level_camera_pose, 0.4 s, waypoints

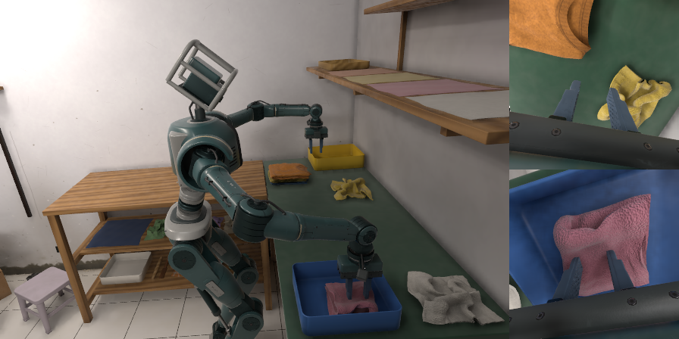R 246 678 720, -1 100 -1, -100 -1 0, 36. L 282 530 1581, 0 100 0, 100 0 -1, 39. Base. Camera 723, -3 36 93, 100 7 0
R562670430499600499400499500036 L571632645500600500600500499039 B500500500

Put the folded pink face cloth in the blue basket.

R562674430499600500400499500036
